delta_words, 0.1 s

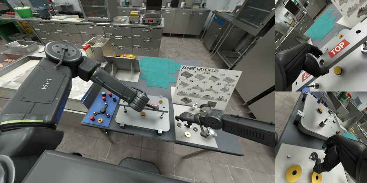R 285 591 235, 0 100 0, -76 0 65, 23, tips 13 15 90, 14 64 92, 5 37 63, -8 34 55, -18 32 50. L 35 483 307, 0 100 0, -18 0 -98, 36, tips 13 -16 104, 21 -64 105, 5 -64 105, -8 -35 47, -19 -35 42. Base. Camera 1437, 0 76 65, 100 0 0

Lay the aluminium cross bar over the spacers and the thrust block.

R right 0 close 1t500500500i500499500m500500500l500500500 L right 4 down 10 near 13 tipaway 0 close 15t504461484i498521494m500520493r500500500l500500500 B500500500
